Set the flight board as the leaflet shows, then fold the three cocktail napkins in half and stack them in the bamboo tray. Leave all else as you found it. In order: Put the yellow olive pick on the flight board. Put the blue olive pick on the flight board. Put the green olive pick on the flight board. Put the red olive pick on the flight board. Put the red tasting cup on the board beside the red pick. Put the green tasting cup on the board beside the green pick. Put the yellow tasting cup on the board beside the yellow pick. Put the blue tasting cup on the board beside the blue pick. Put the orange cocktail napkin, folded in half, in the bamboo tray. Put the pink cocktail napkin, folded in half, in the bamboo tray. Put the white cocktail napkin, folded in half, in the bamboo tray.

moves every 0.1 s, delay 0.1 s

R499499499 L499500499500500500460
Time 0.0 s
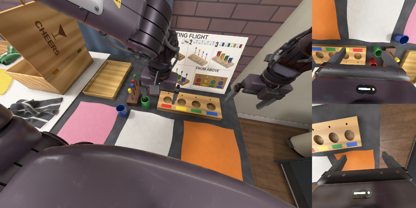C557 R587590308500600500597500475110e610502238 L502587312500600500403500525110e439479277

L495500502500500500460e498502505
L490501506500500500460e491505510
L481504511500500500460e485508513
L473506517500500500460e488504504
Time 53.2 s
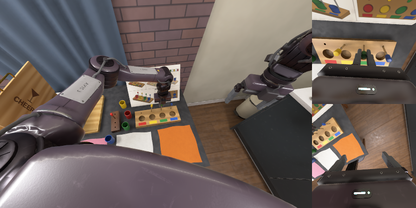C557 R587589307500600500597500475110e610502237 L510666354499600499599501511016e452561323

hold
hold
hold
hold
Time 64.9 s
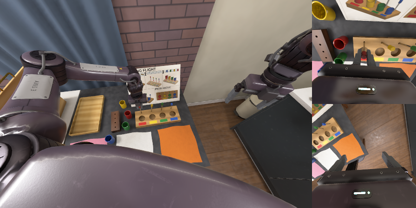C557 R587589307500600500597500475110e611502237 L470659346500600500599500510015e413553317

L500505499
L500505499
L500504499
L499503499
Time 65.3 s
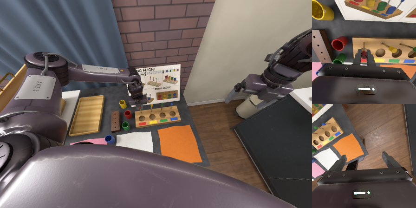C557 R587589307500600500597500475110e611502237 L471662346500600500599500510015e413554317

L499504499
L499504499
L500503499
L500503499
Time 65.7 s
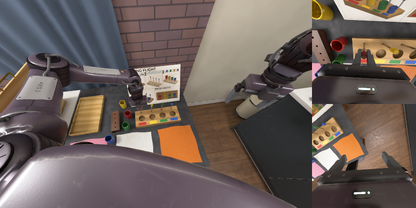C557 R587589307500600500597500475110e611502237 L471664346500600500599500510015e414555317

L499504499
L499504499
L500503499
L500503499
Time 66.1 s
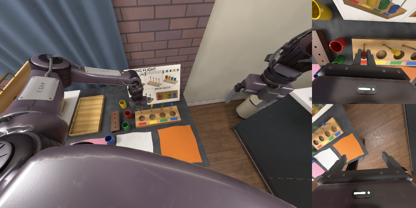C557 R587589307500600500597500475110e611502237 L470666346500600500599500510015e414556317

hold
L500499499
hold
hold
hold
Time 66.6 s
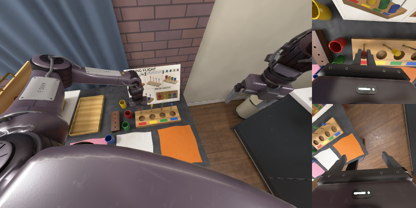C557 R587589307500600500597500475110e611502237 L471666346500600500599500510015e415557317

hold
hold
L499499499500500500530
hold
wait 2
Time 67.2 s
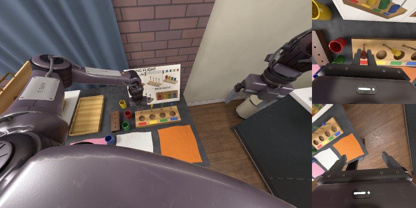C557 R587589307500600500597500475110e611502237 L471666346500600500599500510026e415557317

hold
hold
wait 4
L500499499
L500491499
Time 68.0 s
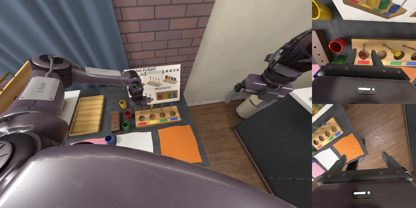C557 R587589307500600500597500475110e611502237 L470666346500600500599500510045e415557317

L500482499
L499478498500499500500
L499478499
L500486499
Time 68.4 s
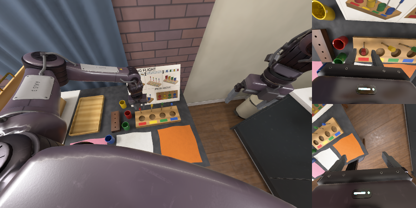C557 R587589307500600500597500475110e611502237 L470659346500600500599500511045e413554317

L500495499
hold
hold
hold
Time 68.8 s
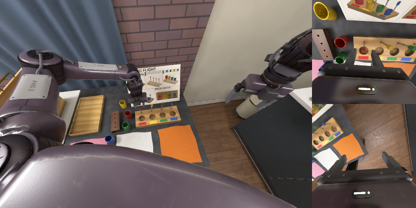C557 R587589307500600500597500475110e611502237 L471656346500600500599500511045e412553316

hold
hold
L499500499
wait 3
L494498498500500500519
L489497497
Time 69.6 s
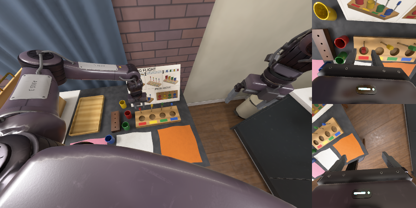C557 R587589307500600500597500475110e611502237 L470656346500600500599500511045e412553316

L482497496
L476498495
L472499495
L471501495
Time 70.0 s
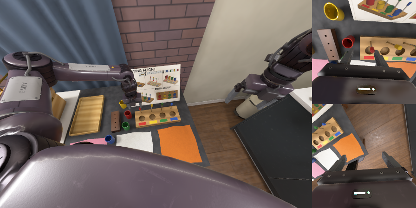C557 R587589307500600500597500475110e611502237 L461656345500600500599500511064e406552313

L470506495
L471511495
L477516495
L485520496500501500500e498505498
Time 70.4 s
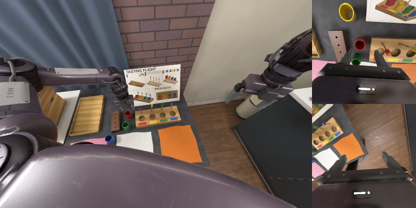C557 R587589307500600500597500475110e611502237 L449659343500600500599500511064e397552307

L492524498e504506503
L497528499500500500500
L498528499
L500525499
